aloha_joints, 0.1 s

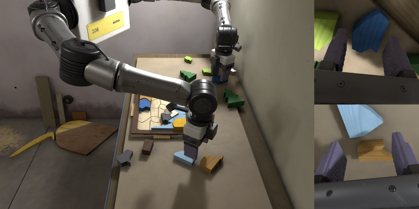R joints 91 27 -106 59 -81 77 26, 677 -245 75, 1 -1 -100, -8 100 -1, 67. L joints 84 42 -97 99 84 -80 123, 536 204 49, 0 0 -100, 91 -41 0, 53. Torso joints 419. Base. Camera 915 -758 653, -47 64 -61, 80 60 0
[1.468, 0.724, -1.692, 1.720, 1.467, -1.392, 2.153, 0.56, 1.591, 0.477, -1.851, 1.031, -1.421, 1.348, 0.455, 0.71, 0.419, 0.000, 0.000, 0.000]

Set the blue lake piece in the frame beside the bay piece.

[1.454, 0.721, -1.696, 1.712, 1.454, -1.381, 2.151, 0.56, 1.590, 0.477, -1.851, 1.029, -1.422, 1.349, 0.453, 0.71, 0.418, 0.000, 0.000, 0.000]
